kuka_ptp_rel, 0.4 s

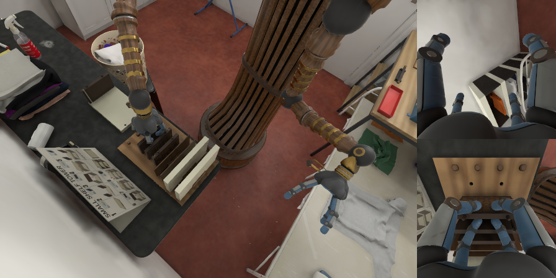R joints 15 84 -125 80 90 -55 -83, 694 -32 865, 0 0 -100, -86 51 0, 41, tips 0 -30 179, 30 0 178, 0 30 179, -30 0 179. L joints 26 -8 49 123 54 -86 -21, 380 664 999, 81 14 -57, -40 -59 -70, 195, tips 0 110 179, 110 0 179, 0 -110 179, -110 0 179. Torso joints 479. Base. Camera 823 462 1803, -34 -29 -90, -80 60 10

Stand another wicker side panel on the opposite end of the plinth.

R: PTP_REL {A1 -0.10, A2 0.16, A3 -0.25, A4 0.05, A5 0.20, A6 0.22, A7 0.05}
R: GRIP(38.7)
R: SET_thumb({thumb_x 0.0, thumb_y 2.5, thumb_z 0.0})
R: SET_index({index_x -2.0, index_y 0.0, index_z 0.0})
R: SET_middle({middle_x 0.0, middle_y -2.5, middle_z 0.0})
R: SET_ring({ring_x 2.0, ring_y 0.0, ring_z 0.0})
